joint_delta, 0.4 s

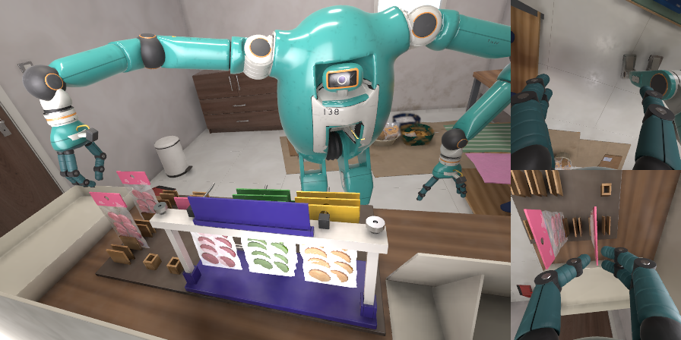R joints 53 105 -52 65 108 -83 -6, 370 -693 1016, 8 -3 -100, 96 -27 8, 15, tips 0 -17 145, 12 15 147, -12 16 146. L joints 26 75 -92 116 -161 42 -7, 116 364 589, 0 0 -100, -1 -100 0, 126, tips 0 75 145, 12 -74 147, -12 -74 147. Torso joints 474. Base. Camera 909 -218 1298, -85 -10 -52, -1 98 -18

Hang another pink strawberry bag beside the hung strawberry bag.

R487491494482503516483501t500500500i500500500m500500500
